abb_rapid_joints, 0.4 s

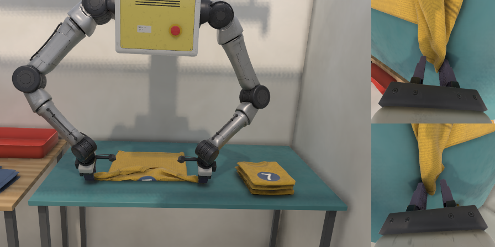R joints 7 33 -124 90 -38 -78 45, -13 -209 32, 50 0 -87, 87 1 50, 32. L joints -20 45 -83 89 -57 -57 34, -17 271 31, 50 0 -87, -87 -1 -50, 32. Torso joints 647. Base. Camera -1334 -50 668, 96 -5 -29, -4 -100 5
T_ROB_R: MoveAbsJ [6.7,33.1,-124.0,89.7,-38.4,-78.5,44.7], vmax, fine, tool0;
T_ROB_R: g_MoveTo 32.2;
T_ROB_L: MoveAbsJ [-19.6,44.5,-83.4,89.1,-57.0,-57.1,33.8], vmax, fine, tool0;
T_ROB_L: g_MoveTo 31.5;
Set_torso [646.8];
Set_base [0.0,0.0,0.0];

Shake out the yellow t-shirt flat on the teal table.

T_ROB_R: MoveAbsJ [7.1,35.4,-124.3,94.5,-37.1,-78.5,42.7], vmax, fine, tool0;
T_ROB_L: MoveAbsJ [-20.5,47.3,-83.6,93.9,-53.4,-57.0,30.8], vmax, fine, tool0;
